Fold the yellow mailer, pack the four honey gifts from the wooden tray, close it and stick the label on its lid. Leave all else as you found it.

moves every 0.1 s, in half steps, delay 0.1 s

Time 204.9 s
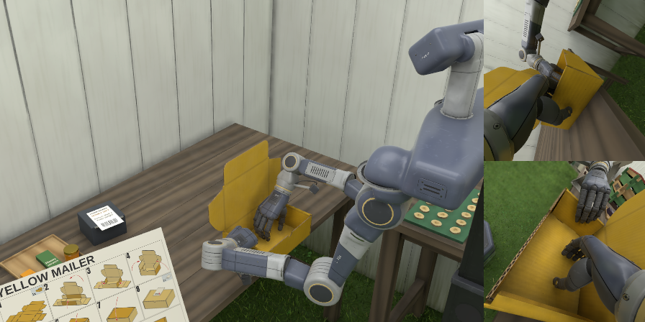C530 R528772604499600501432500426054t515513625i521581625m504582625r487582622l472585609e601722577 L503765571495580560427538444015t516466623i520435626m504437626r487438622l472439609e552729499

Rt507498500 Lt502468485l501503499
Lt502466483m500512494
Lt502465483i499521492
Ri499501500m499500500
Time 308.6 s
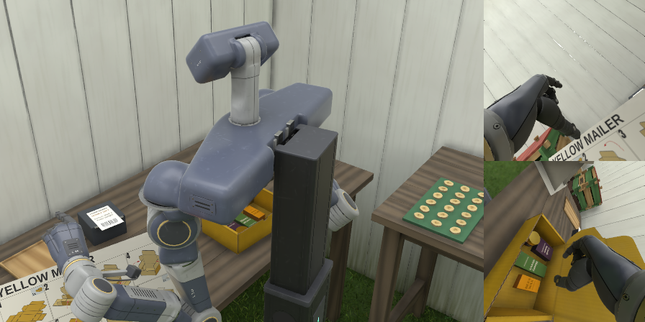C530 R510739616466589530419488443028t515517624i515576625m506545570r490540561l478539556e566714549 L400689488446554565518583447072t515512623i515394623m506456575r490460566l479461560e474734472

R406474428476532506500r500500502l500500502e466504434
R394484439478530505500r500500502e471500450
R389490445480530505500r500501502e480496463
R389490447480530507500
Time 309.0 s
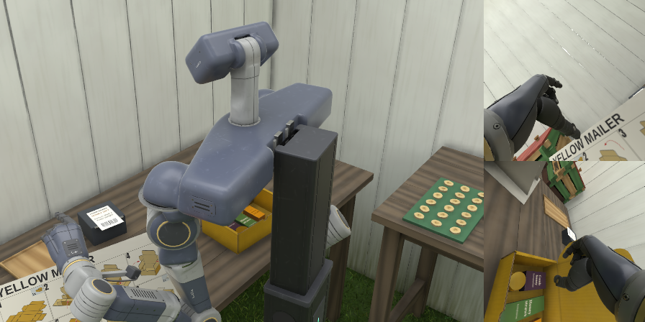C530 R492733599470593522408478468027t515517624i515576625m506544574r490539565l478539559e558715534 L400689487446554565518583447072t515512623i515394623m506456575r490460566l479461560e474734472

R391488447482530507500
R393488447482528505500
R395488449482528505500
R397488449482528505500
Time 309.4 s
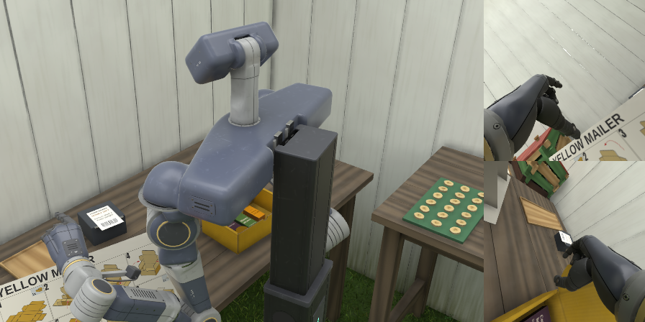C530 R468731587472595515404472493027t515517624i515576625m506544574r490540566l478539559e556715532 L400689487446554565518583447072t515512623i515394623m506456575r490460566l479461560e474734472

R399490450484526507500
R399490450484526507500
R420490461488520505500
R463494482494510502500
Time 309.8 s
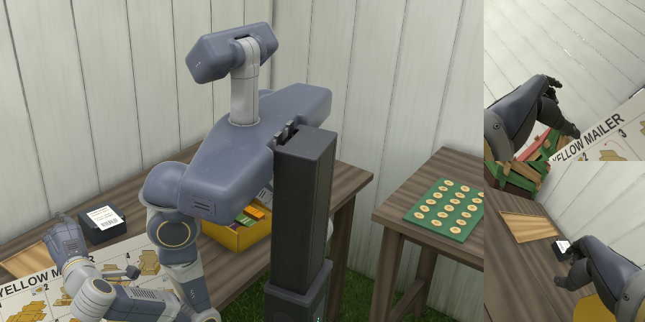C530 R445729575470595508406470517027t515517624i515576625m506544574r490540566l478539559e547725541 L400689488446554565518583447072t515512623i515394623m506456575r490460566l479461560e474734472

hold
hold
hold
hold
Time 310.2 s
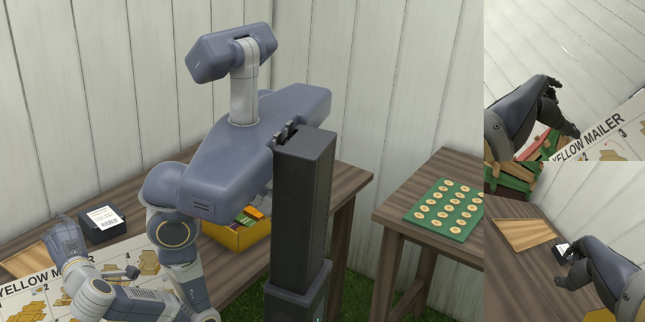C530 R441728573470595507407470522027t515517624i515576625m506544574r490540566l478539559e543727545 L400689488446554565518583447072t515512623i515394623m506456575r490460566l479461560e474734472

hold
hold
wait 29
B498497499
B492492496
